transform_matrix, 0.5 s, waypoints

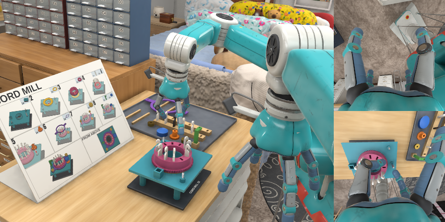R 401 -327 917, 4 -16 -99, -98 -19 -1, 25, tips 0 -19 123, 96 0 109, 0 19 123, -96 0 109. L 304 160 1045, 0 0 -100, 0 -100 0, 126, tips 0 73 123, 73 0 123, 0 -73 123, -73 0 123. Base. Camera 520 581 1380, -10 -89 -44, -99 9 5
right matrix: 0.191 -0.981 0.039 0.401 -0.968 -0.195 -0.161 -0.327 0.165 -0.007 -0.986 0.917; gripper: 0.025; thumb: 0.000 -0.019 0.123; index: 0.096 0.000 0.109; middle: 0.000 0.019 0.123; ring: -0.096 0.000 0.109
left matrix: 1.000 0.000 -0.002 0.304 0.000 -1.000 0.000 0.160 -0.002 0.000 -1.000 1.045; gripper: 0.126; thumb: 0.000 0.073 0.123; index: 0.073 0.000 0.123; middle: 0.000 -0.073 0.123; ring: -0.073 0.000 0.123
base: 0.000 0.000 0.000

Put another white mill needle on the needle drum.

right matrix: 0.687 -0.718 0.113 0.314 -0.709 -0.696 -0.114 -0.477 0.160 -0.002 -0.987 0.887; thumb: 0.000 -0.020 0.123; ring: -0.096 0.000 0.108
left matrix: 1.000 0.000 0.000 0.304 0.000 -1.000 0.000 0.160 0.000 0.000 -1.000 1.045
